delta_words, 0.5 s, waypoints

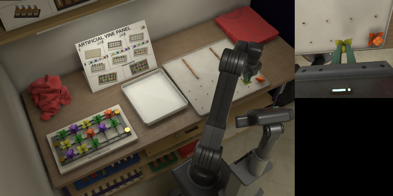R 473 1433 1218, 0 100 1, 89 0 45, 12. Base. Camera 1520, -4 79 61, 100 5 0

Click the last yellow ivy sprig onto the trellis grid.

R left 185 up 7 near 80 tipaway 0 close 11 B500500500
